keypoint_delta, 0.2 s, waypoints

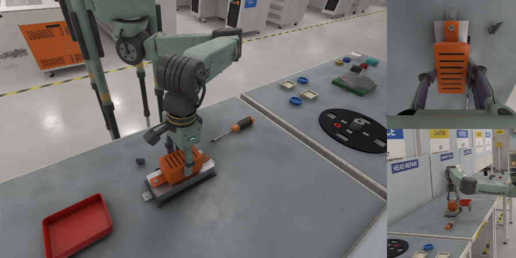R -16 418 332, 0 100 1, -55 -1 83, 55. Base. Camera 499, 3 67 74, 100 -4 0

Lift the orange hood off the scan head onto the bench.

R500482500495499508506500492 B500500500
